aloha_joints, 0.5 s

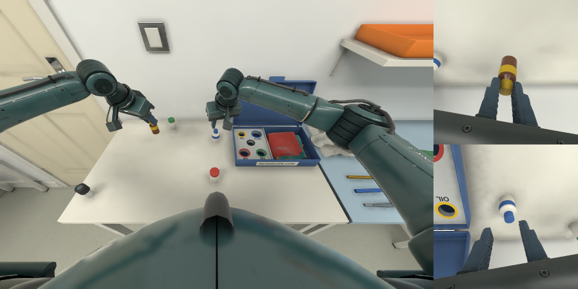R joints 78 17 -79 84 63 -81 48, 558 -10 114, 33 13 -94, -30 95 2, 39. L joints 85 58 -82 107 76 -71 30, 526 238 158, 40 -16 -90, 35 94 0, 18. Torso joints 346. Base. Head 0 48. Camera 108 0 492, 67 0 -74, 0 -100 0
[1.478, 1.017, -1.439, 1.872, 1.326, -1.242, 0.522, 0.16, 1.361, 0.294, -1.378, 1.464, 1.106, -1.416, 0.841, 0.35, 0.346, 0.000, 0.000, 0.000, 0.000, 0.838]

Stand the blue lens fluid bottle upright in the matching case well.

[1.478, 1.017, -1.439, 1.872, 1.326, -1.241, 0.522, 0.14, 1.355, 0.278, -1.383, 1.442, 1.093, -1.402, 0.833, 0.35, 0.346, 0.000, 0.000, 0.000, -0.002, 0.836]
